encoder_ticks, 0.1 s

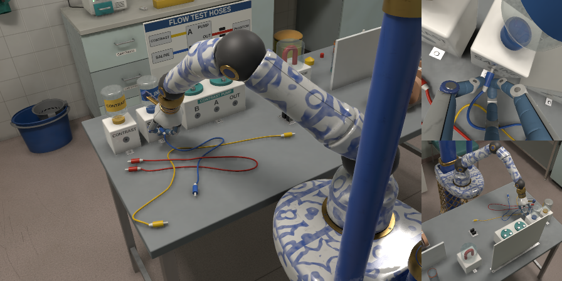R joints -53 46 -38 91 23 23 106, 643 228 51, 52 -4 -86, -6 -100 0, 6, tips 0 -22 145, 7 1 147, -3 2 146. Torso joints 500. Base. Camera -355 570 720, 74 -37 -57, -48 -87 -6
1444,2576,1619,3086,2306,2314,3256,6,0,-22,145,7,1,147,-3,2,146,500,0,0,2048

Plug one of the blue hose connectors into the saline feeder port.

1456,2586,1624,3066,2308,2319,3253,27,0,4,131,-28,-16,114,28,-17,115,500,0,0,2048
